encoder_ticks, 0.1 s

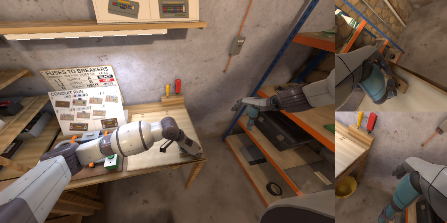R joints -3 130 -25 128 22 -16 104, 500 -481 1061, 0 0 -100, 100 0 0, 119, tips 21 -14 152, 30 130 154, 6 130 155. L joints 61 24 -79 113 67 -61 -42, 416 -176 884, 18 -10 -98, 48 88 0, 4, tips 24 -40 133, 27 -76 135, 9 -54 92. Torso joints 546. Base. Head -8 45. Camera 138 -11 1528, 70 -10 -71, -14 -99 0
2016,3523,1765,3503,2300,1870,3233,119,21,-14,152,30,130,154,6,130,155,2746,2319,1146,3336,2815,1355,1568,4,24,-40,133,27,-76,135,9,-54,92,546,0,0,2048,1959,2559

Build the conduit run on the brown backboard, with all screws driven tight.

2016,3523,1766,3503,2300,1870,3233,119,21,-14,152,30,130,154,6,130,155,2746,2319,1145,3335,2813,1355,1567,3,24,-42,133,26,-76,135,9,-54,93,546,0,0,2048,1959,2559
